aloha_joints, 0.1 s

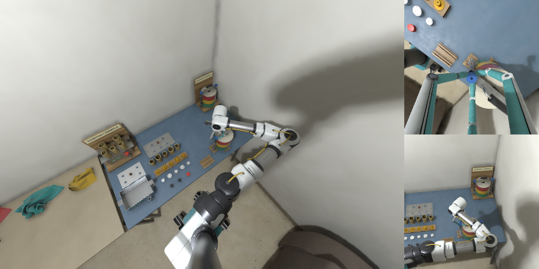R joints 80 106 -79 135 92 -88 119, 312 -499 195, 0 0 -100, 1 -100 0, 20, tips 0 -16 198, 16 5 198, -12 10 198. Torso joints 390. Base. Head -46 59. Camera 36 -60 1099, 36 -37 -86, -72 -69 0
[1.395, 1.844, -1.375, 2.353, 1.609, -1.544, 2.074, 0.11, 0.000, -0.016, 0.198, 0.016, 0.005, 0.198, -0.012, 0.010, 0.198, 0.390, 0.000, 0.000, 0.000, -0.809, 1.029]

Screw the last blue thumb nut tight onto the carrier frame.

[1.430, 1.842, -1.410, 2.351, 1.604, -1.551, 2.238, 0.15, 0.000, 0.010, 0.188, -0.024, -0.004, 0.181, 0.017, -0.019, 0.180, 0.392, 0.000, 0.000, 0.000, -0.809, 1.029]
